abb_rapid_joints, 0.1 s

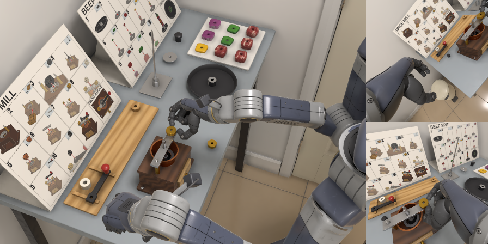R joints -57 18 21 96 -37 -70 90, 521 30 137, 44 47 -77, 72 -69 0, 6, tips 12 33 103, 17 63 109, 6 45 63, -10 43 56, -22 42 51. L joints 54 39 -27 101 44 -102 -25, 472 350 214, 0 0 -100, -94 34 0, 52, tips 15 -13 124, 23 -80 126, 6 -80 125, -10 -40 66, -22 -39 60. Torso joints 681. Base. Camera 193 744 1127, 25 -59 -77, -93 -38 -1
T_ROB_R: MoveAbsJ [-56.8,18.2,21.4,96.1,-37.3,-69.9,90.2], vmax, fine, tool0;
T_ROB_R: g_MoveTo 5.9;
T_ROB_R: Set_thumb [11.8,32.9,103.2];
T_ROB_R: Set_index [17.4,62.9,109.4];
T_ROB_R: Set_middle [6.4,44.6,62.8];
T_ROB_R: Set_ring [-10.4,42.7,56.0];
T_ROB_R: Set_little [-21.9,41.8,51.2];
T_ROB_L: MoveAbsJ [53.7,38.9,-26.5,101.3,44.2,-102.3,-25.1], vmax, fine, tool0;
T_ROB_L: g_MoveTo 52.2;
T_ROB_L: Set_thumb [14.8,-12.9,124.4];
T_ROB_L: Set_index [23.3,-80.1,125.5];
T_ROB_L: Set_middle [6.4,-80.2,125.5];
T_ROB_L: Set_ring [-9.7,-40.3,65.7];
T_ROB_L: Set_little [-21.6,-39.0,59.9];
Set_torso [681.4];
Set_base [0.0,0.0,0.0];

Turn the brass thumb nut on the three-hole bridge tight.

T_ROB_R: MoveAbsJ [-56.6,19.2,21.3,94.4,-37.6,-69.5,90.4], vmax, fine, tool0;
T_ROB_R: g_MoveTo 0.0;
T_ROB_R: Set_thumb [18.4,42.5,99.5];
T_ROB_R: Set_index [21.4,44.9,98.4];
T_ROB_R: Set_middle [6.5,44.4,62.7];
T_ROB_R: Set_ring [-10.6,43.0,55.6];
T_ROB_R: Set_little [-21.3,41.0,51.8];
T_ROB_L: MoveAbsJ [53.7,39.0,-26.5,100.8,44.2,-102.1,-25.3], vmax, fine, tool0;
T_ROB_L: Set_thumb [14.7,-12.7,124.4];
T_ROB_L: Set_middle [6.4,-79.7,125.5];
T_ROB_L: Set_ring [-9.8,-40.2,65.5];
T_ROB_L: Set_little [-21.4,-39.1,60.0];
